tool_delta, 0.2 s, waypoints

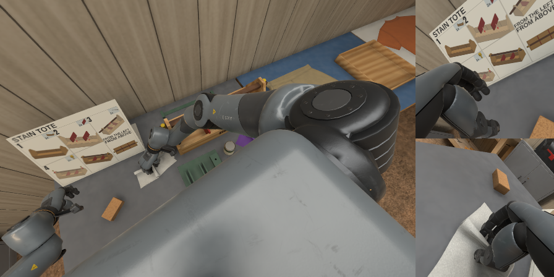R -273 830 242, -2 100 2, -69 0 -72, 15, tips 17 32 123, 25 67 125, 6 59 125, -13 41 66. L -495 673 67, 1 100 1, 63 0 -78, 46, tips 17 -15 124, 26 -79 125, 6 -78 125, -13 -40 67. Base. Head -36 64. Camera 847, 0 90 44, 100 0 0

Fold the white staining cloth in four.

R500494504501500500492t500504500i499496500m500494500r500500499 L501499500500500500499t500500500i500500500m500500500r500501500 B500500500
